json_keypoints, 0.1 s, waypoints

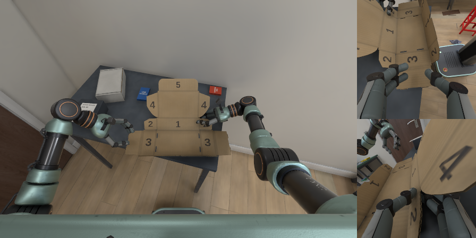R 551 -101 819, -11 93 -35, 95 -1 -31, 0, tips 0 -7 144, 12 14 146, -12 4 144. L 434 211 876, 3 -62 -79, -98 14 -14, 33, tips 0 26 146, 12 -25 146, -12 -25 146. Base. Head 0 55. Camera 126 0 1444, 57 0 -82, 0 -100 0
{"right": {"points": [563.3, -212.2, 860.8, 541.2, -100.5, 821.7, 560.2, -100.7, 815.4], "thumb": [0.0, -6.6, 143.7], "index": [11.5, 13.6, 145.5], "middle": [-11.5, 3.6, 144.3]}, "left": {"points": [430.6, 284.9, 970.6, 407.5, 214.7, 872.3, 459.7, 207.2, 879.8], "thumb": [0.0, 25.7, 145.6], "index": [11.5, -24.5, 146.5], "middle": [-11.5, -24.9, 146.4]}, "base": [0.0, 0.0, 0.000], "head": [-0.001, 0.960]}

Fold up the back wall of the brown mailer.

{"right": {"points": [553.5, -211.7, 866.6, 534.0, -100.2, 825.6, 553.4, -100.4, 820.6], "thumb": [0.0, 18.1, 128.4], "index": [11.5, -7.5, 135.3], "middle": [-11.5, -14.4, 134.3]}, "left": {"points": [430.7, 285.0, 971.4, 407.8, 214.8, 873.1, 459.6, 207.4, 880.6], "thumb": [0.0, 25.4, 145.8], "index": [11.5, -24.4, 146.2], "middle": [-11.5, -24.6, 146.2]}, "base": [0.0, 0.6, 0.000], "head": [0.011, 0.961]}
